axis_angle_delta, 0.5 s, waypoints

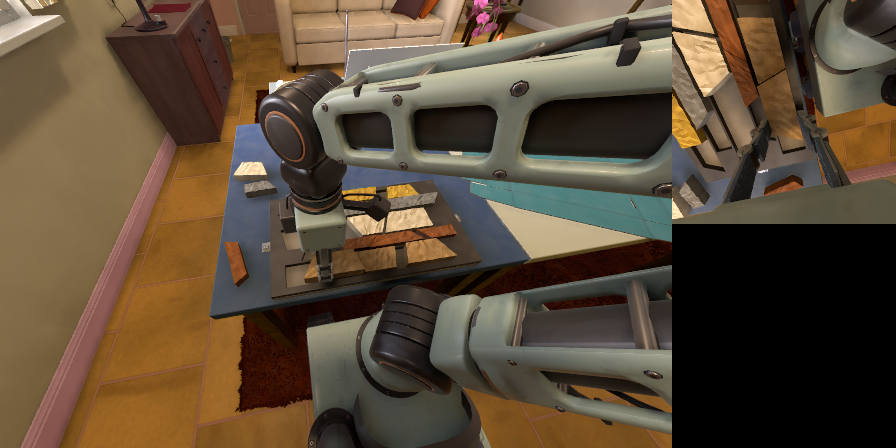R 190 112 862, 0 0 -100, -100 0 0, 47. Base. Camera -8 122 1252, 58 -10 -81, -18 -98 0

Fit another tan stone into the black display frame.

position: 0.0 -1.9 -0.6; rotation: -0.99 -0.07 -0.15 0.1; gripper: 3.5
